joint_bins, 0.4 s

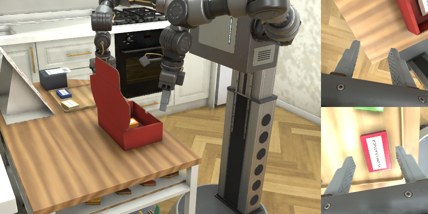R joints 104 49 -122 113 -72 -3 60, 461 -389 77, 0 -11 -99, -100 -2 0, 64. L joints 118 31 -118 111 -62 13 -55, 522 204 202, 10 -11 -99, -69 -72 1, 45. Torso joints 780. Base. Camera 1123 1066 657, -51 -76 -41, -83 56 1

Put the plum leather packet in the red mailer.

129 129 126 127 128 128 128 148 128 128 128 128 128 128 129 104 128 128 128 128
